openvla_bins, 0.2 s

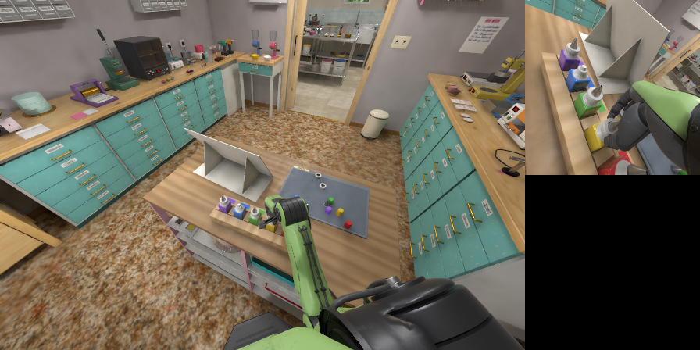R 34 162 670, 0 70 72, -27 -69 67, 15, tips 10 25 125, 20 66 126, 6 44 70, -10 41 62. Base. Head -17 46. Camera 709, 0 -70 -72

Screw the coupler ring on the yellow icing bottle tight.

128 128 128 128 128 128 2 129 128 128 127 128 128 128 128 128 128 128 128 128 128 128 128 128
